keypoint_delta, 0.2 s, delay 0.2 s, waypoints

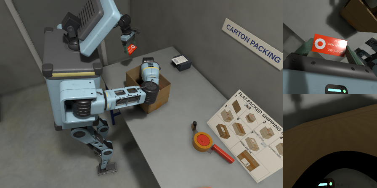R 64 1001 950, 0 100 0, 59 0 -81, 61. L -59 836 1158, 18 98 -10, -47 0 -88, 97. Base. Camera 1066, 2 76 65, 100 -2 0

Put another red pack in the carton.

R500487500497500505503501498 L499500500505501504499500497 B500500500
